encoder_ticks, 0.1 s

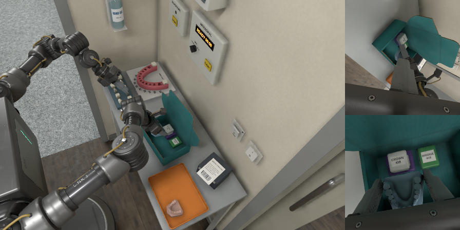R joints 96 -10 -109 67 -65 -17 -17, 654 62 105, 52 4 -85, 9 -100 0, 71. L joints 74 55 -49 124 -76 -11 21, 552 239 250, 54 -47 -69, 52 -45 72, 0. Torso joints 740. Base. Camera 354 -543 1122, 31 51 -80, 89 -45 5
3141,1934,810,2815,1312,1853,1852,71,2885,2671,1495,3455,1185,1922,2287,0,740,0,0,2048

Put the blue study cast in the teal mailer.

3136,1905,805,2760,1321,1871,1826,63,2886,2670,1495,3456,1184,1922,2288,0,740,0,0,2048
